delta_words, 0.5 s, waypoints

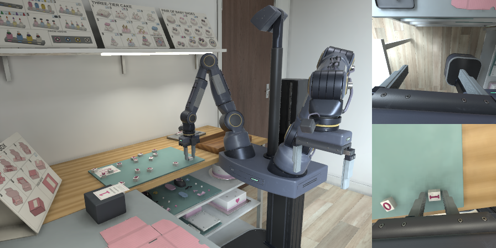R 2 510 1343, 0 100 0, 81 0 58, 36. L 324 287 597, 0 100 0, -58 0 82, 110. Base. Camera 1339, -1 23 97, 100 4 0

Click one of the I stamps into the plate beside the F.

R right 0 close 36 L right 0 B500500500
